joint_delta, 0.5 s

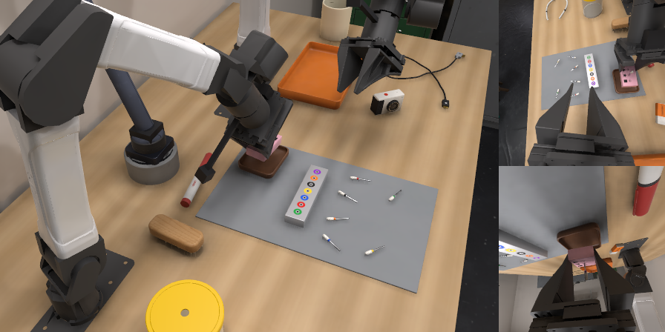R joints 68 7 118 19 81 -10, 188 72 53, 7 59 -80, -99 15 3, 39. L joints 0 1 108 69 42 67, 323 148 183, 1 -74 -67, -92 26 -30, 30. Camera 443 -536 625, -30 67 -68, 91 41 0

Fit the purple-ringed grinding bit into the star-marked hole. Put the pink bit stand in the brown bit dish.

R500514499492495486490 L500504499502498495500
